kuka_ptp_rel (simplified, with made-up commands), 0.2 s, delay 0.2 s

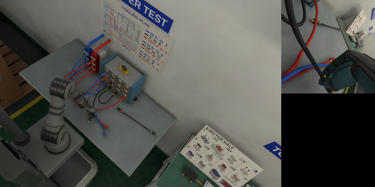R joints -24 28 2 133 123 -50 -43, 339 11 49, -18 -13 -98, 43 -90 4, 7, tips 12 29 104, 16 47 105, 3 50 105. Torso joints 575. Base. Camera -75 -430 1392, 50 19 -84, 61 -77 19

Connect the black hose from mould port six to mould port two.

PTP_REL {A1 -0.42, A2 1.73, A3 -0.08, A4 -0.35, A5 -0.68, A6 0.77, A7 1.51}
GRIP(0.0)
SET_thumb({thumb_x -1.0, thumb_y -2.9, thumb_z 2.0})
SET_index({index_x 0.5, index_y 2.0, index_z 0.8})
SET_middle({middle_x 0.1, middle_y 1.3, middle_z 0.7})
